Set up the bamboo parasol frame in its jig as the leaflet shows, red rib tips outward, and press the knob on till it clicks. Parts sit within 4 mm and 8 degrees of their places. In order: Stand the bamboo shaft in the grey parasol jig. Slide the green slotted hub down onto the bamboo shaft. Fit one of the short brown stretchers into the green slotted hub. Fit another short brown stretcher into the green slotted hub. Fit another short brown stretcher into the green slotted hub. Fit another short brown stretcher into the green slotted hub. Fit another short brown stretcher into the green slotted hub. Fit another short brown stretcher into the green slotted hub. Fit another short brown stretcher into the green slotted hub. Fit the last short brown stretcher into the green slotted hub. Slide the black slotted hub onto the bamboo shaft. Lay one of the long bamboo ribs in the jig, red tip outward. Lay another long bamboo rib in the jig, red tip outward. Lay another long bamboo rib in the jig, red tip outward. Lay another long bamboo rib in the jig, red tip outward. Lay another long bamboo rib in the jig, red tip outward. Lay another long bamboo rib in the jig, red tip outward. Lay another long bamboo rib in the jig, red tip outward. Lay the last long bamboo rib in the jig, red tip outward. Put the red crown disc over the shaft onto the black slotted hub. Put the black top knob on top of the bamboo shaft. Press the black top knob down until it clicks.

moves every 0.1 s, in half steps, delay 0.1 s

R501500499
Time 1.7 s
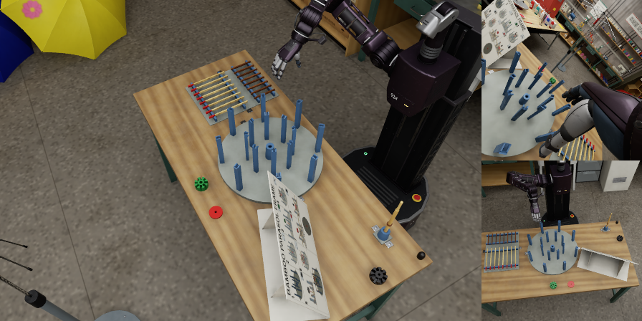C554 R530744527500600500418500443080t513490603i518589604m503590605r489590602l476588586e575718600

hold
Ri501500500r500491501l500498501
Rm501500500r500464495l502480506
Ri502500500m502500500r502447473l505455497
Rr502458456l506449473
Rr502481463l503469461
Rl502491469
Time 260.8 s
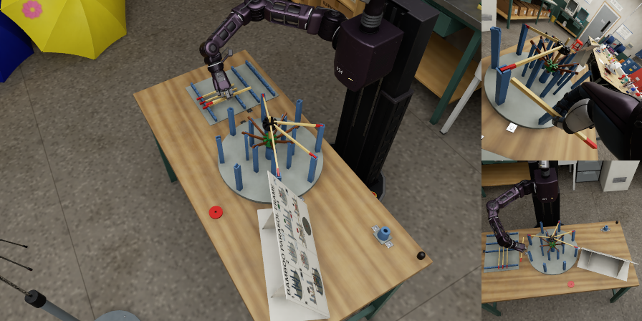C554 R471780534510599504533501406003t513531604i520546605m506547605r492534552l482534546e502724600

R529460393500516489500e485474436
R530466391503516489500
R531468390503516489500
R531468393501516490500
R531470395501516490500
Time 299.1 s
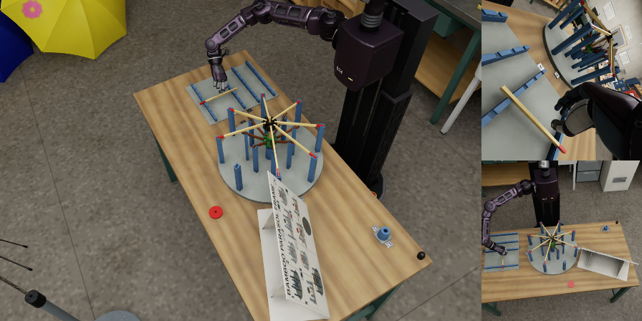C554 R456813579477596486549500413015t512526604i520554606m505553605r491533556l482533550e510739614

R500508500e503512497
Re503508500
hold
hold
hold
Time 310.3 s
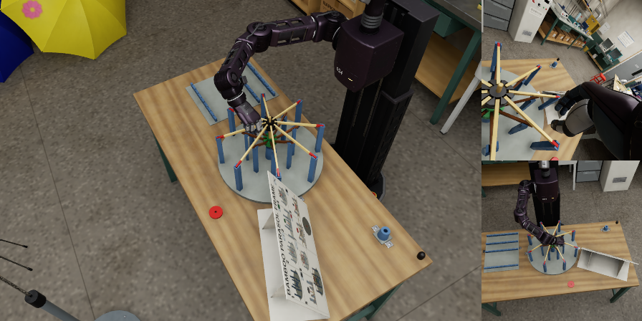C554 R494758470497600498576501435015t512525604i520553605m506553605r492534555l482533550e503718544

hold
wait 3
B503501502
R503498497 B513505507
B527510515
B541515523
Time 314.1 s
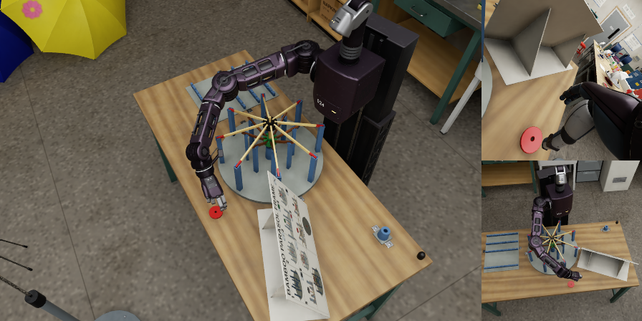C554 R461803426500600500543500410071t512497604i520581605m506581605r492534555l482533550e472740504

R482552510500516500500
R493534504
R499520501
R501508499
hold
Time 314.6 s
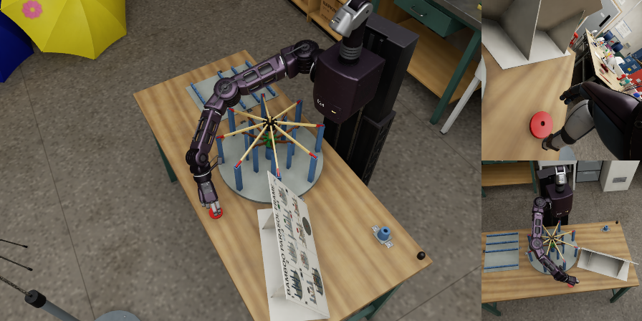C554 R456815428500600500532500405071t512497604i520581605m506581605r492534555l482533550e474747504

R503500500
hold
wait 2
R503516500t500504501i500497501m500499500
R503534500499502501500t501509501i500495501m499496500r500500499l500500499
R504550499t500503500i500498500m500499500r500500501l501500500
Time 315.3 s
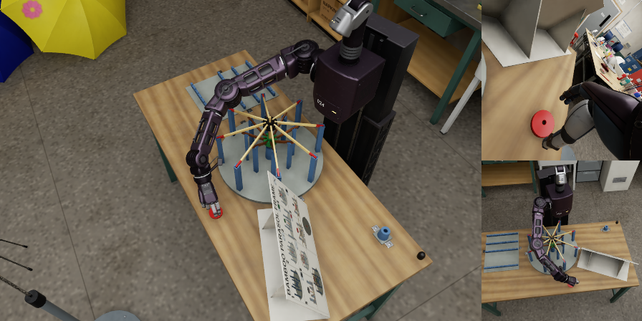C554 R456817428500600500532500405068t512499605i520579606m506580605r492534555l482533550e474748504

R503552500t500505500i500498500m500498500r500500499l500500499
R503548500t500497500i500502500m500501500r500500501l500500501
R503538500t500497500i500501500m500500499
R503524500m500501500
R503514500m499500500
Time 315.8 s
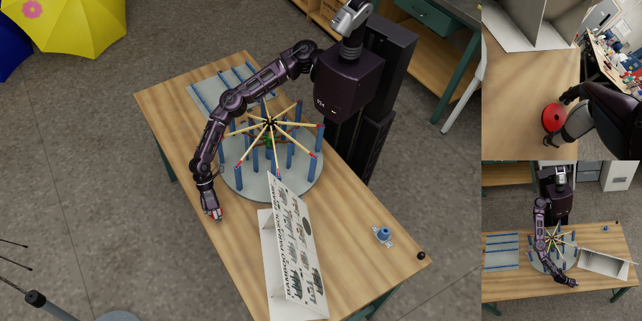C554 R456829428500600500531500405064t513501605i520578606m505579605r492534556l482533550e478757500

R501506499m500500501
Rt500499500i500501500m500499500
Rt500504500i500499500m500497500r500500499l500500499
Rt500509500i500496500m500495500r500500497l501500498
Rt500512500i500495500m499494500
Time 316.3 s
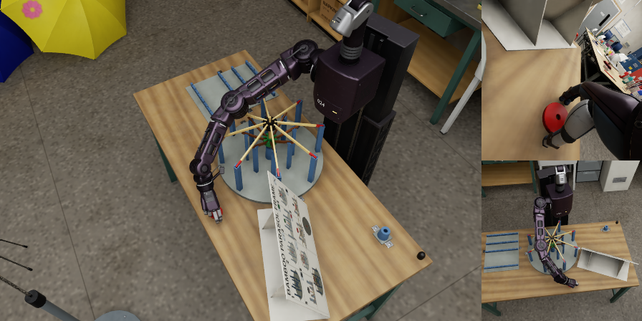C554 R456829427500600499531499405065t513500605i520578606m506578605r492534555l482533550e479758499

Rt500512500i500495500m500493500l501500498
Rt500512500i500494500m500494500r500500498l501500498
Rt500511500i500494500m500494500r500500498
Rt501511499i500494500m500495500r500500498l500500498
Rt501511499i500494500m500494500r500500498l500500498
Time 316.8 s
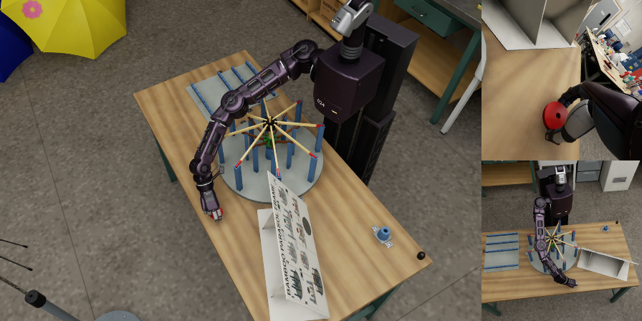C554 R456829428499600500531500405050t513508605i520571606m505570605r492534552l483533547e479758499

Rt501512499m500494499r500500498l500500498
R503502500t500512499i499494500m500493499r500500498l500500498
R503482500r500501498
R504456501
R506424506500498500500e467440532
R513406513500494500500
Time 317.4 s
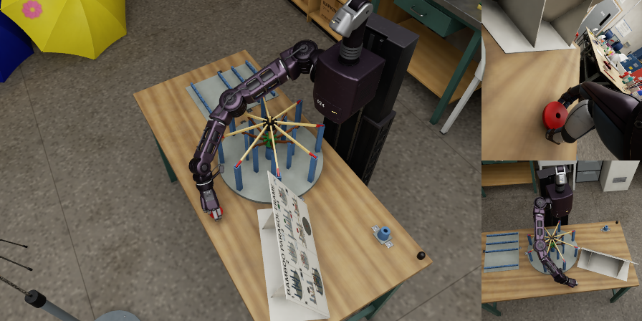C554 R456826427499600500531500405048t513509605i520570606m505569605r492534548l482533544e477755501

R521394524500490500500r499501499l500501499
R531392531501486499500
R535392538501484499500e477430559
R538392541501482499500e483430554
R541394544501480499500e487436555
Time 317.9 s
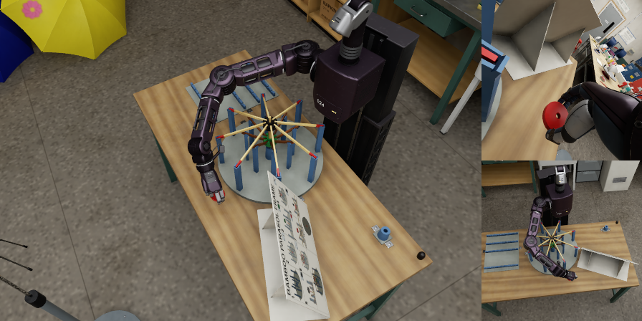C554 R461801433499600500539500408048t513509605i520570606m505569605r491535547l482534543e470738514

R542396545501478499500e494442554
R549408555500476500500e497450559
R558422564501472499500
R566436575500468497500
R572448581500464497500
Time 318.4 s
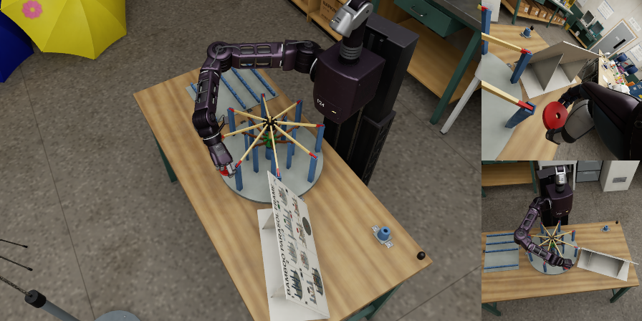C554 R472778446499600500556500417048t513509605i520570606m505569605r491535547l482534543e468724528

R573456582501462499500
R576456582501462499500e510486561
R575456584501462499500e513484561
R575458584501462499500e514488557
R575460584501462499500e515492555
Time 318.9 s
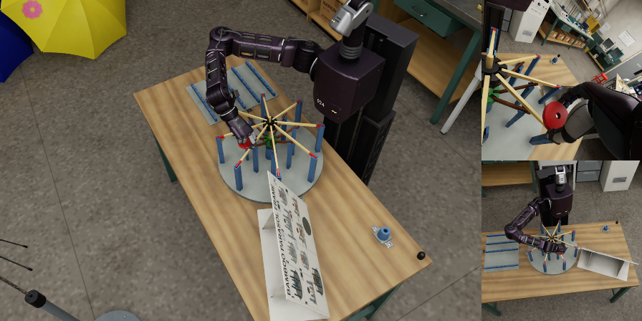C554 R490767466499600499578500438048t513509605i520570606m505569605r491535547l482534543e470720545

R575462584501462499500
R568470577501466499500
R562480568503470500500
R548498554503476500500
R532512538503482500500
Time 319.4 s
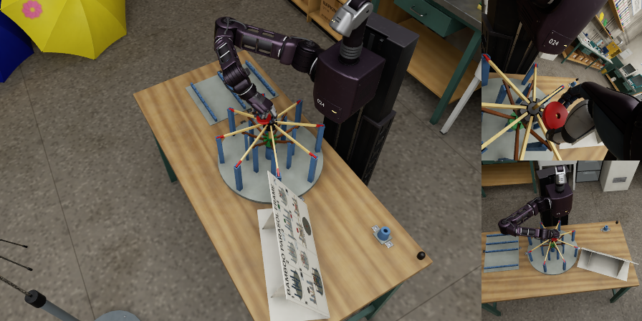C554 R506759486499600499593500463048t513509605i520570606m505569605r491535547l482534543e474719557

R517518520500490500500
R507516507
R501510501500498500500
hold
hold
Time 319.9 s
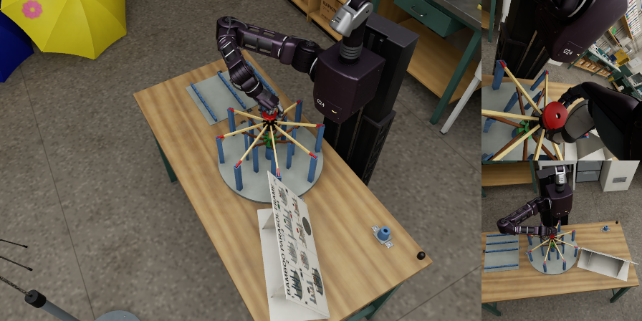C554 R511762491499600499596501471048t513509605i520570606m505569605r491535547l482534543e475721560

hold
hold
R504506499503500500500
R504514499
R501516499
R501514499
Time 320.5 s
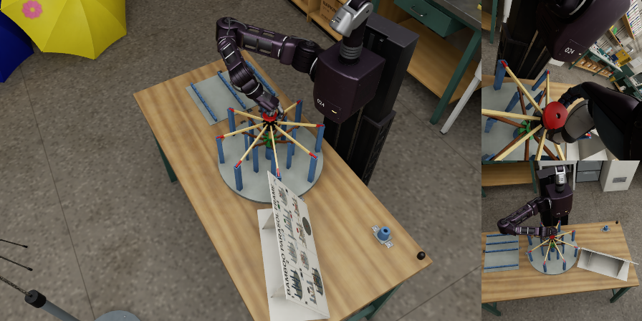C554 R511764491499600501596501471048t513509605i520570606m505569605r491535547l482534543e475722559

R501512499
R503510500
R501506499
hold
hold
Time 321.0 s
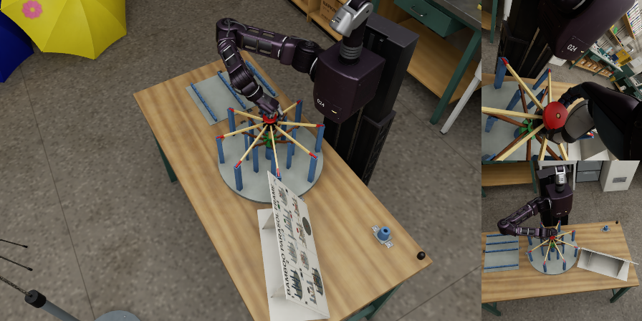C554 R511766491499600501596501471048t512509605i520570606m505569605r491535547l482534543e474723559

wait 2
R501508499
R501518499
R503522500e501500501
R503518500
R501512499
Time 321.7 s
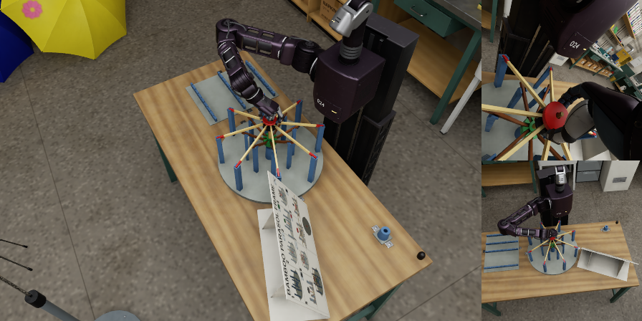C554 R511770491499600501596501471048t512509605i520570606m505569605r491535547l482534543e474723559

R501508499
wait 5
Rt500506500i500497500m500496500l500501500
Rt500499500i500499500m500499500l500500501
Rt500498500i500502500m500502500l500499500
Rt500496500i500505500m500504500l500499500
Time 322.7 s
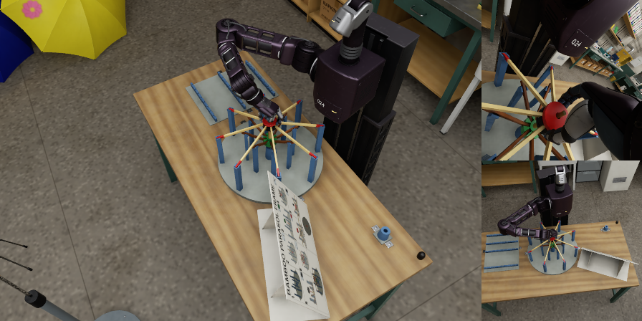C554 R511771491499600501596501471050t512507605i520570606m505570605r491535547l482534543e474723559

Rt500494500i500507500m500508500r500500501l500500501
Ri500505500m500506500r500499504l501500503
Rr500499503
Rr500499505l501499504
hold
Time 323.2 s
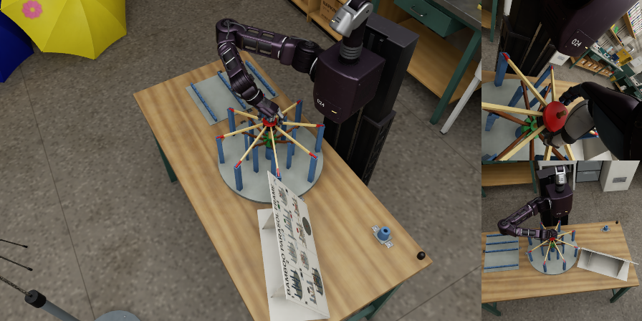C554 R511771491499600501596501471063t512502605i520577606m505577605r491534551l482533546e474723559

Rr500500504l500500503
Rr500500502
hold
Rl500500501
R501498499
R501484499
R501466499
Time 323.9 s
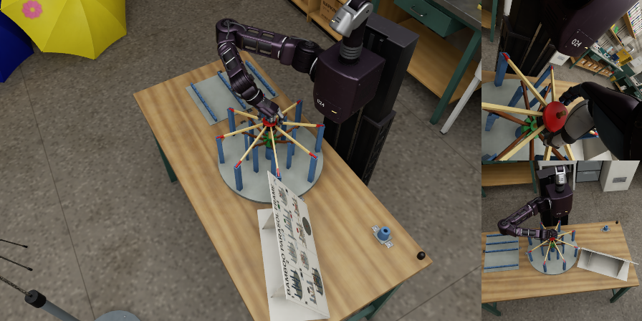C554 R511771491499600501596501471063t512501605i520577606m505577605r491534555l482533550e474723559

R503452500
R503448500
R501454499501500499500
R501464499
R503476497
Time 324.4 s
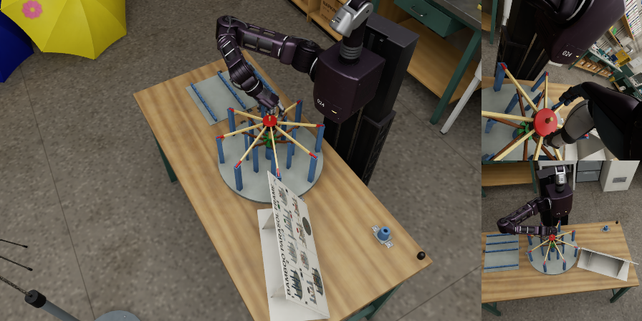C554 R511760492499600501596501471063t512501605i520577606m505577605r491534555l482533550e475720559

R501486499
R501492499
hold
hold
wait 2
B499502501
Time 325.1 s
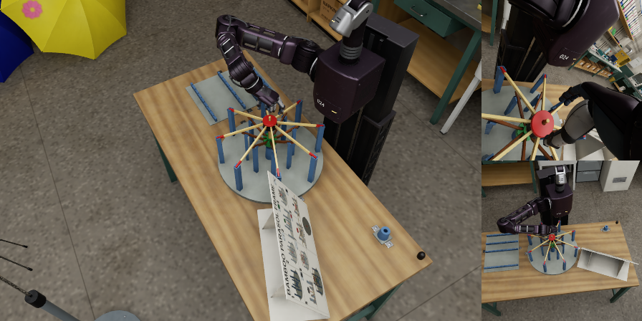C554 R511757492499600501596501471063t512501605i520577606m505577605r491534555l482533550e475719559

B494507503
B488515506
B481524509
B475532511
B468539514
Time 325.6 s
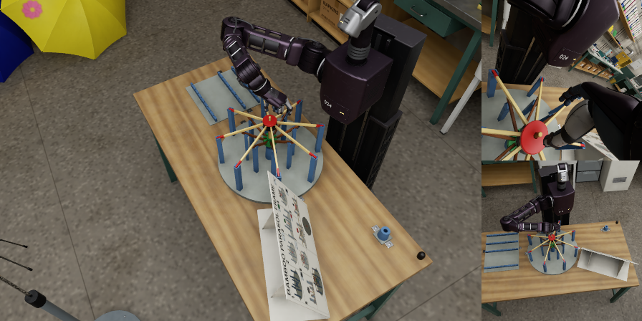C554 R520757488500600501596501473063t512501605i520577606m505577605r491534555l482533550e481719555

B464544517
B460549519
B458553520
B455555521
B455555521
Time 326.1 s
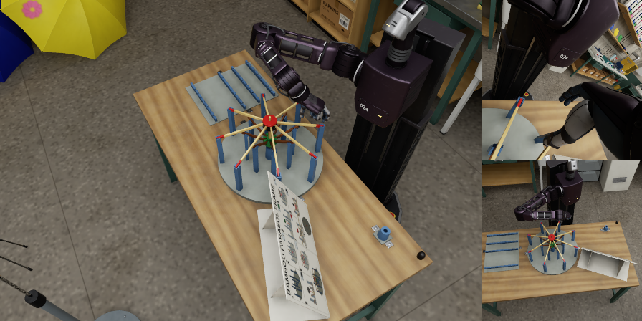C554 R552757479500600501598501480063t512501605i520577606m505577605r491534555l482533550e508719545

B455555521
B458553520
B460550519
B463546517
B468540515
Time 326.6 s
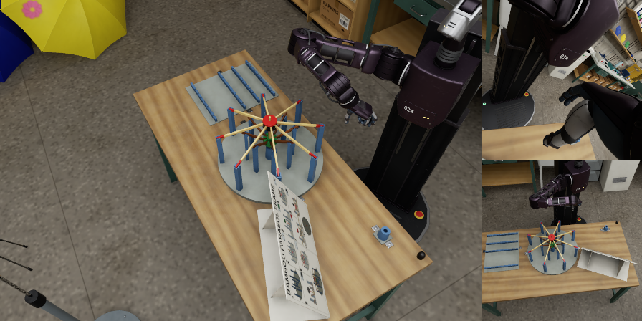C554 R590757472499600501599501487063t512501605i520577606m505577605r491534555l482533550e541719534

B474532512
B479526510
B486518507
B493509504
hold
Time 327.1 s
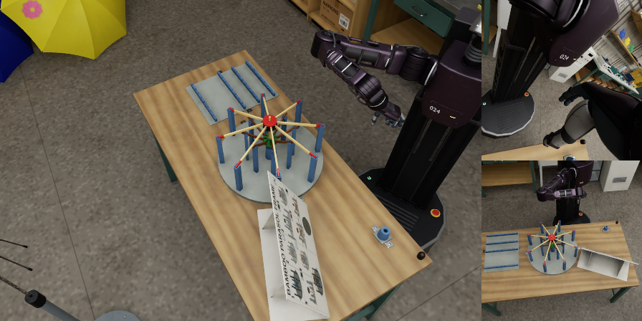C554 R609757469499600501600501490063t512501605i520577606m505577605r491534555l482533550e560719529

hold
hold
hold
hold
hold
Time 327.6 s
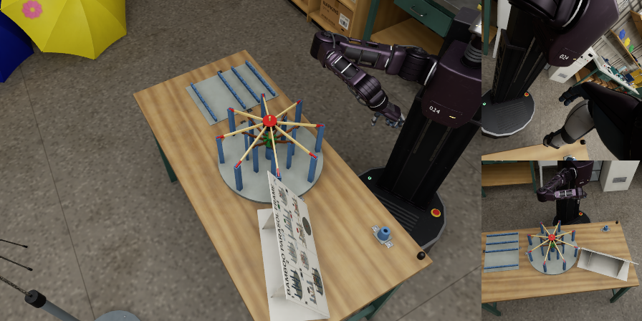C554 R609757469499600501600501490063t512501605i520577606m505577605r491534555l482533550e561719528

hold
R501496499
R501476499
R504458493500502500500t500504500i500496500m500495500
R511480463500512500500t500510500i500491500
R523520429500522500500m500495500
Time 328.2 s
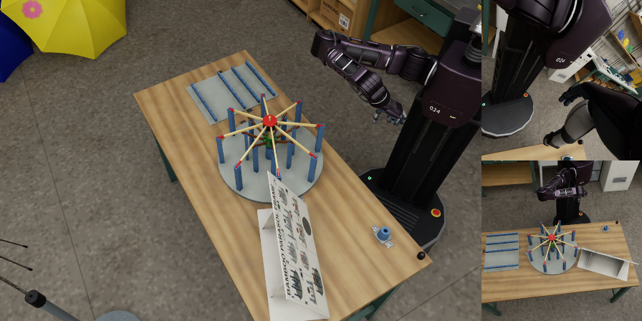C554 R609752468499600501599501489059t512503605i520575606m505575605r491534555l482533550e561718528

R527552405500528500500t500503500i500497500m500495500
R527562400500530500500t500499500i500501500m500498500e495500418
R529566398499532501500t500503500i500498500m500498500e499504414
R528566401497532500500t500502500m500498500e504504414
R530566402497532500500t500503500i500498500m500497500
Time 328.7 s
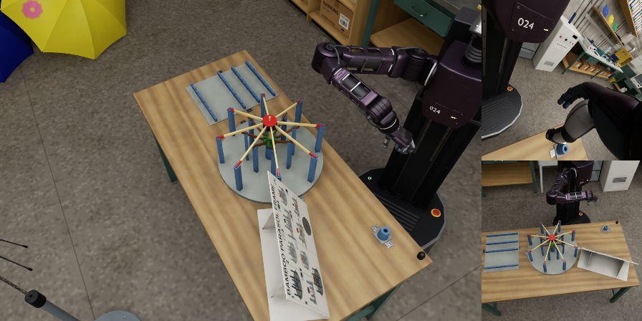C554 R615765446499600502594501466046t512510605i520569606m505570605r491534555l482533550e560717509

R528566401497532500500t500499500m500499500
R530564400497532500500t500500499m500499500
R529564398497532500500
R528564401497532500500e533514411
R528566401499532501500
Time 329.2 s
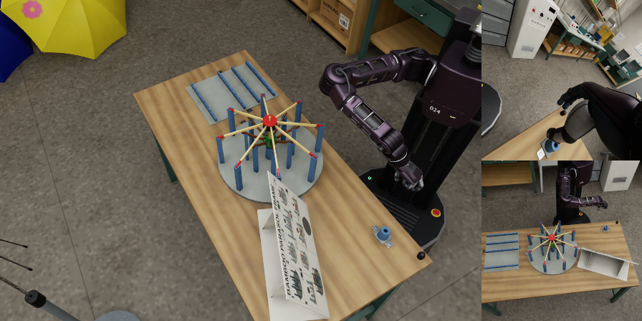C554 R622781421500600502581501442044t512511604i520567606m505568605r491534555l482533550e564720486

R528564401497532503500
R528564401496530501500t500500501
R530564402497530500500
R528564404497532500500
R527560408497530500500
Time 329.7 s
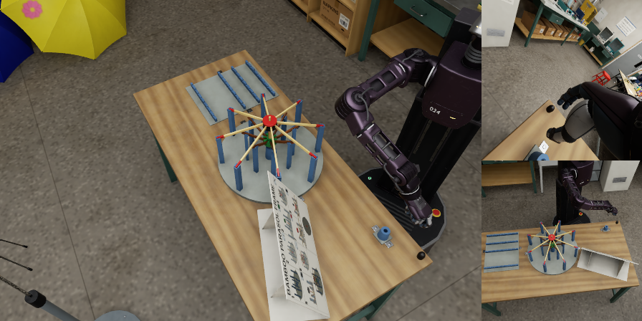C554 R628797397500600501564501423044t512511605i520567606m505567605r491534555l482533550e575726465

R523554418497526503500e560536444
R519546436497520503500e554534452
R514540455499514501500e542530466
R509534475497510500500
R503520489
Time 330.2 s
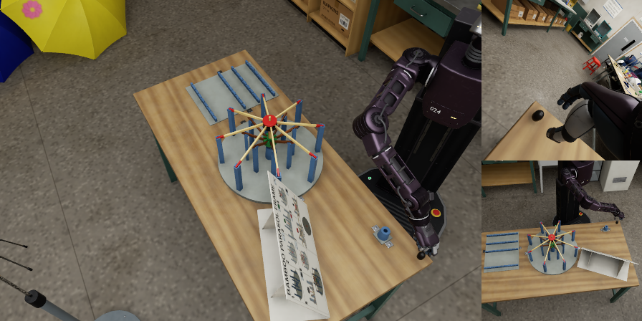C554 R633809380500600501549501413044t512511605i520567606m505567605r491534555l482533550e588736451

R501510496
R501504499
hold
hold
hold
R511514500t500503499i500498499m500498499
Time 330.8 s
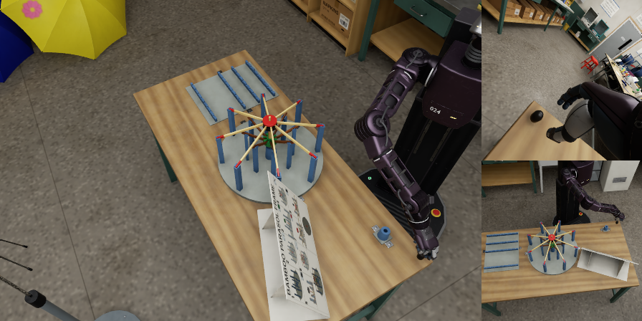C554 R633811379500600500548500412044t512511605i520567606m505567605r491534555l482533550e590738450

R523532500t501508499i500495499m500496499r500500499l501500499
R528548500t500502500i500498500m500498500r500500501l501500500
R524552499t500499500
R516550499i500501500r500500501
R506540500i500501500e511542503
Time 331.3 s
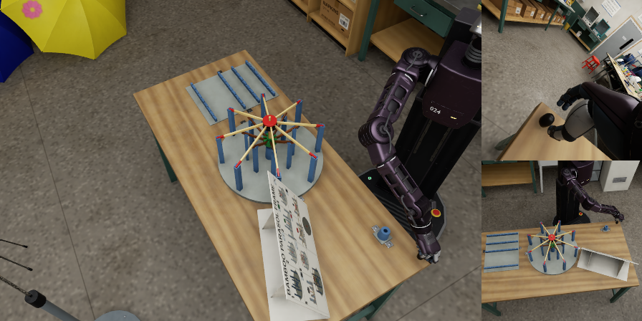C554 R638821379500600500548500412038t513514604i520565606m505565605r491534556l482533550e594744448

R501528501e506532506
R500518503e504520501
Re503508500
R503502500
hold
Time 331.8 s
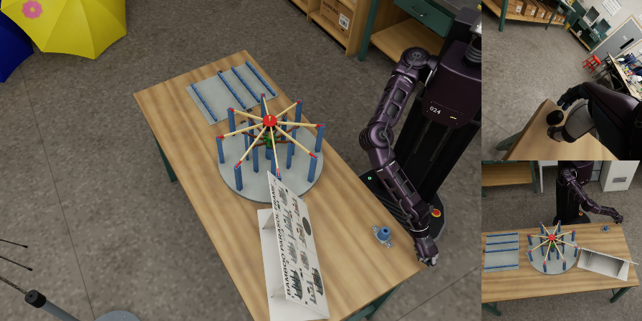C554 R638826379500600500548500412039t513513604i520565605m505565605r491534556l482533550e596750449

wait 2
Rt500505500i500495500m500495500
hold
Ri500495500m500495500
Rt500504500i500494500m500495500
Ri500495500m500495500
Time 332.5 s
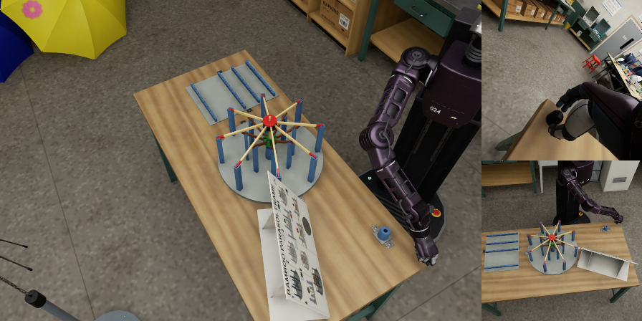C554 R638826379500600500548500412030t513518604i520561605m505560605r491534556l482533550e596750449

Rt500504500i500494500m500495500
Rt500504500i500494500m500495500
Rt500504500i500494500m500495500
Rt500499500i500499500m500495500
R501500501501500501500t500502499i500497499m500499499
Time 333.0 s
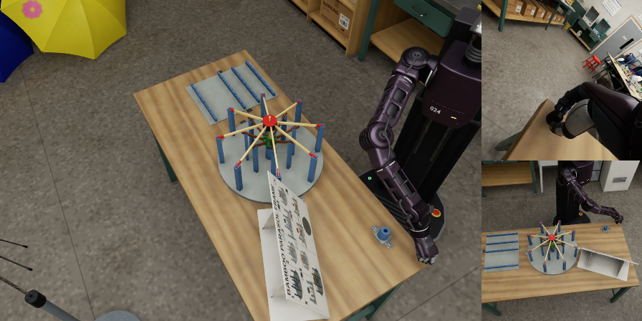C554 R638826379500600500548500412019t513521605i520553606m505553605r491534556l482533550e596750449

Rt501508498i499495498m500498498r500500499l500500499
Rt501512498r500500497l500500498
Rt501511498
Rt501509498i499495499m500497499r500500498l501500498
Rr500500498l501500498
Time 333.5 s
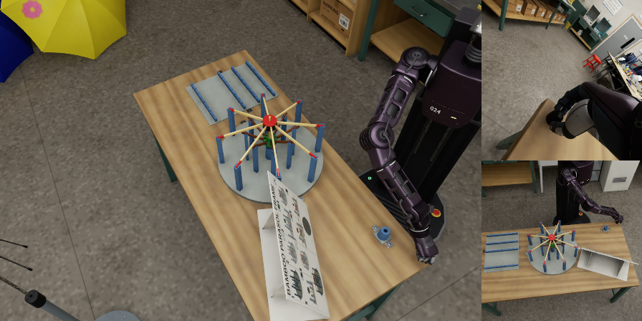C554 R638826379500600500548501412018t513522604i520553606m506552605r491534553l482533548e596750449

Ri499494498r500500498
hold
R500496500r500500498l500500498
R501476501
R497452506
R479436521500504500500r500501498l500501499
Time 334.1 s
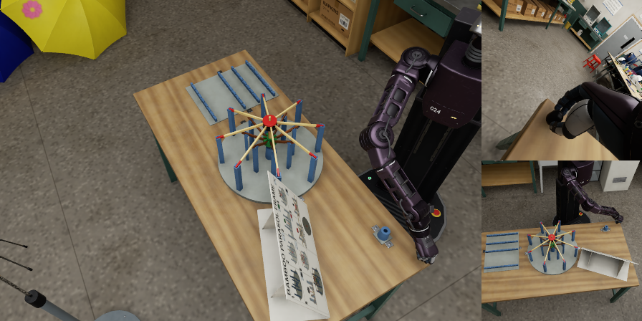C554 R638825379500600500548501412018t513522604i520553605m506552605r492534550l482533545e595749449

R456434541500508500500
R436442558500512500500t501511497i499494498l500501499
R423450571500514500500t501512497i499493498m499496499r500501499l500501499e418458571
R418456576500514500500r500501499e422458578
R418458579501514499500l500501499
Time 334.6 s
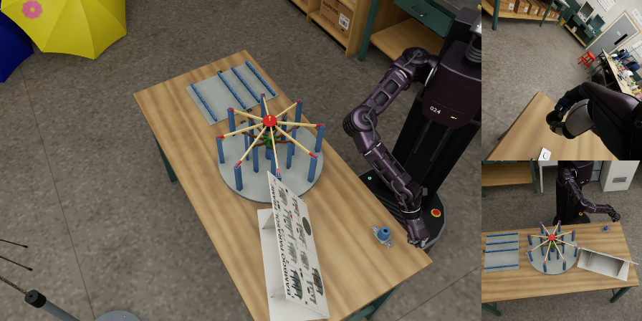C554 R626810389500600500541500409017t512522604i520553605m505552605r492535548l482534544e580739459

R418458579503516500500t502512497r500501499
R416456578503516500500
R418458576501514501500
R416458578500514500500e460460602
R418456576500516500500e467460606
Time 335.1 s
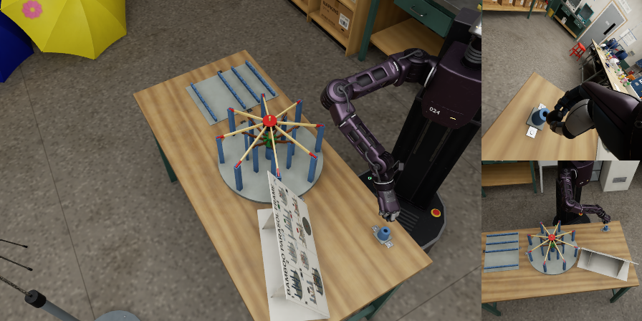C554 R605799408500600500529500404017t513523604i520553606m505551605r492536547l482535543e564730482

R418456576503516500500
R418458576503514500500
R416458578503514500500
R416458578501516501500
R416456578501516501500
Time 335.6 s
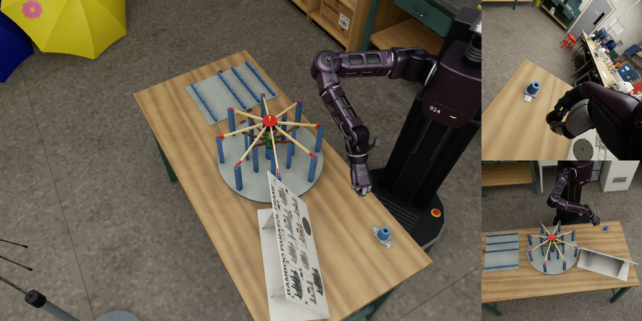C554 R584789427500600500516500401017t513523604i520553606m505551605r492536547l482535543e559723509

R418458576500514500500
R416456578501514499500
R416458575503516500500
R416456575503516500500
R416458575501516501500
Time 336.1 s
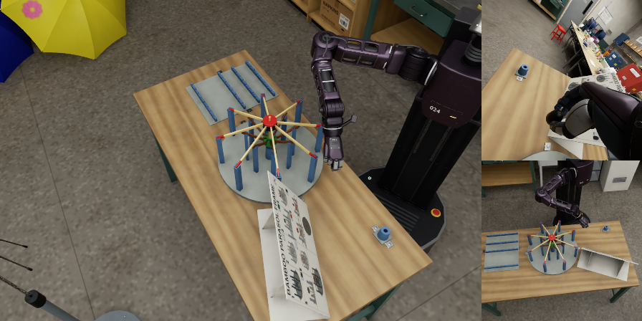C554 R563778446500600500503500400017t513523604i520553606m505551605r492536547l482535543e562723535

R416456575501514501500
R416458575501516501500
R416456575500516500500
R416456575500516500500
R416456575501514501500
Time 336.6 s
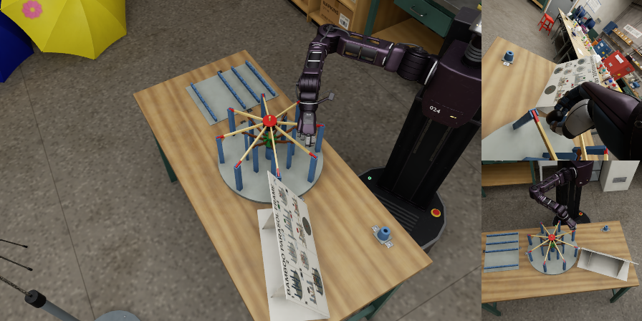C554 R542768465500600500490500401017t513523604i520553606m505551605r492536547l482535543e568727549

R415458576501514501500
R418460573501516501500
R423468568503516500500
R431472561503514500500
R446474545501510501500
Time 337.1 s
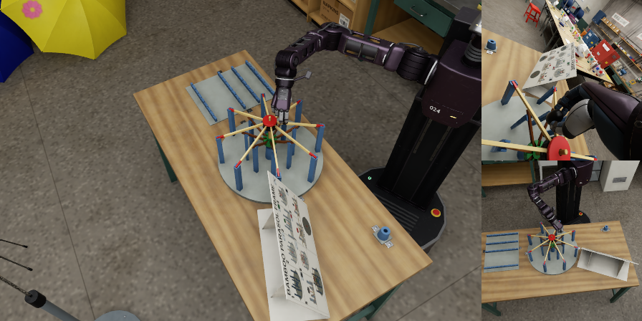C554 R522758484500600500477500403017t513523604i520553606m505551605r492536547l482535543e570728553

R462470530503506503500
R479472516
R490478504503502503500t500508498i499493498m501498499
R499488499
R501494499
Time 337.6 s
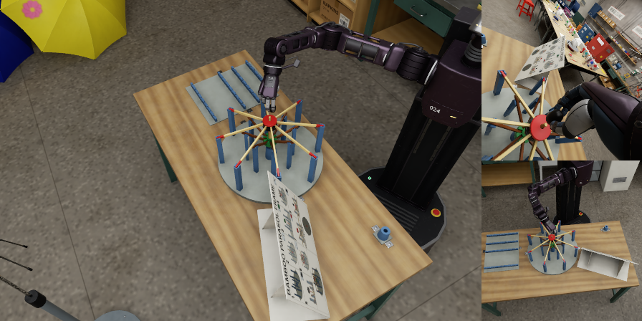C554 R513752491499600501472501404017t512523604i520553606m505551605r492536547l482535543e569726551

Rt501508498
hold
hold
hold
R500514500
R496528501t503509498
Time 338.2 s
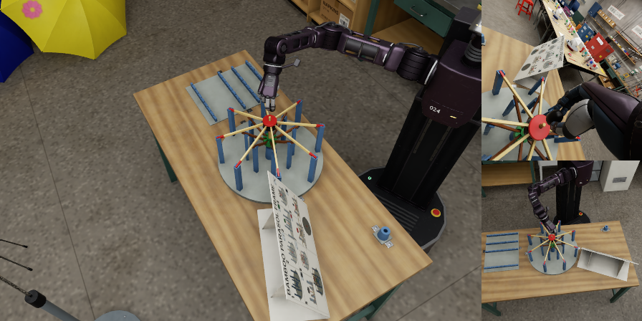C554 R512751491499600501472501404017t512522604i520552605m506552605r492536547l482535543e569726551

R493536501499500499500
R494532500
R497524500
R500514500
R500506500
